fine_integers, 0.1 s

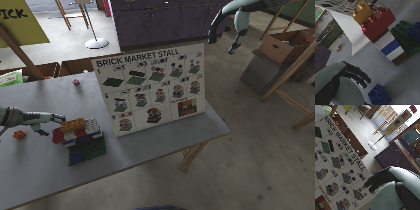R 520 -197 1122, 0 0 -100, 91 42 0, 52, tips 13 7 104, 18 71 105, 3 71 105. L 478 374 814, 0 0 -100, -55 84 0, 47, tips 13 -10 104, 17 -69 105, 3 -69 105. Base. Camera 200 -6 1271, 64 -6 -77, -7 -100 2
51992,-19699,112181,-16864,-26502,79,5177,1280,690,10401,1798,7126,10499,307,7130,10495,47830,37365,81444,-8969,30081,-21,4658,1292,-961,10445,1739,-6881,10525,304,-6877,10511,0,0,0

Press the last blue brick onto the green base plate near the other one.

52006,-19684,112174,-16865,-26505,72,5186,1269,762,10390,1796,7139,10499,304,7145,10497,47923,37303,80136,-8971,30067,-11,3756,1292,-1495,10444,1739,-6400,10525,304,-6394,10509,-14,-8,2
